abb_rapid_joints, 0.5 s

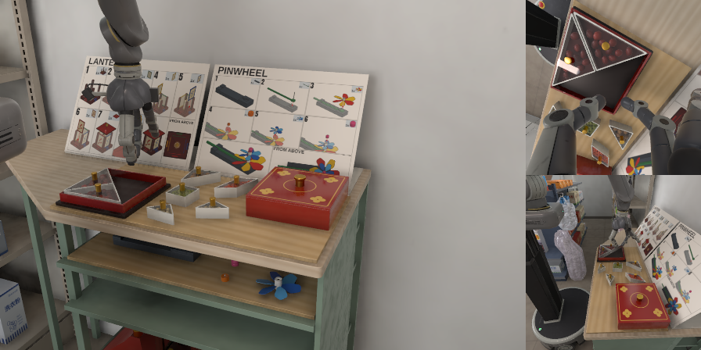R joints 28 36 21 119 -32 36 -15, 504 -75 104, -4 2 -100, 96 27 -3, 25, tips 0 -25 176, 30 125 157, 0 23 178, -30 125 157. Torso joints 911. Camera -474 -620 480, 90 21 -37, 23 -97 0
MoveAbsJ [27.9,36.1,20.7,119.4,-32.1,35.6,-15.0], vmax, fine, tool0;
g_MoveTo 25.3;
Set_thumb [0.0,-25.5,176.0];
Set_index [30.3,124.6,157.1];
Set_middle [0.0,23.2,178.0];
Set_ring [-30.3,124.6,157.1];
Set_torso [910.6];

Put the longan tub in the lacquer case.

MoveAbsJ [43.2,44.2,29.6,106.8,-45.4,44.5,-62.1], vmax, fine, tool0;
g_MoveTo 25.4;
Set_thumb [0.0,-25.6,176.0];
Set_index [30.3,124.6,157.4];
Set_middle [0.0,23.1,178.0];
Set_ring [-30.3,124.6,157.4];
